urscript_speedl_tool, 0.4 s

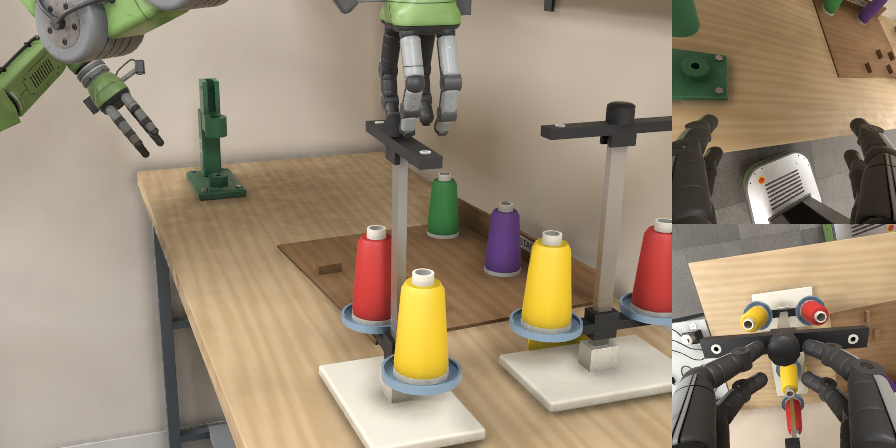R 83 179 906, 0 100 0, -20 0 98, 36, tips 18 -26 146, 18 26 147, -18 26 146, -18 -26 146. L -365 370 1663, 62 76 -20, 13 -35 -93, 126, tips 18 74 147, 18 -74 147, -18 -74 147, -18 74 147. Base. Camera 516, 0 31 95, 100 1 0

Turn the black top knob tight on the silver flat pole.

speedl(in_tool([0.014, 0.032, 0.000, 0.00, 0.00, -2.07]), a=5) # right
rq_move(181) # right
set_thumb([0.000, 0.000, 0.000]) # right
set_index([0.000, 0.000, 0.000]) # right
set_middle([0.000, 0.000, 0.000]) # right
set_ring([0.000, 0.000, 0.000]) # right
speedl(in_tool([0.000, 0.000, 0.000, 0.00, 0.00, 0.00]), a=5) # left
rq_move(0) # left
set_thumb([0.000, 0.000, 0.000]) # left
set_index([0.000, 0.000, 0.000]) # left
set_middle([0.000, 0.000, 0.000]) # left
set_ring([0.000, 0.000, 0.000]) # left
set_base([0.000, 0.000, 0.000])
